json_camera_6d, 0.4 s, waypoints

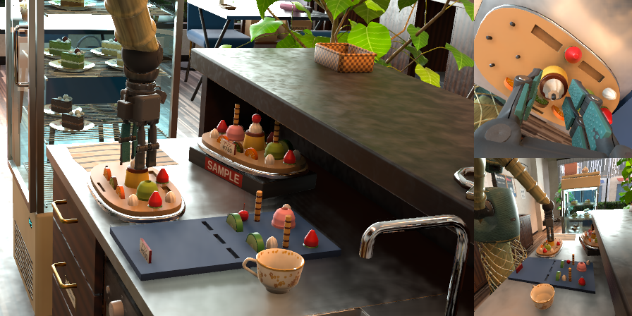R -218 -3 1740, -8 94 32, 66 29 -69, 43. Base. Camera 657, 8 -95 -31
{"arm": {"position": [-0.218, -0.003, 1.740], "rotation": [0.748, -0.156, 0.645, 0.659, 0.289, -0.694], "gripper": 0.043}, "base": [0.000, 0.000, 0.000]}

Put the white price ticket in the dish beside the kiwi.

{"arm": {"position": [-0.212, -0.035, 1.714], "rotation": [0.713, -0.172, 0.680, 0.697, 0.280, -0.660], "gripper": 0.043}, "base": [0.000, 0.000, 0.000]}
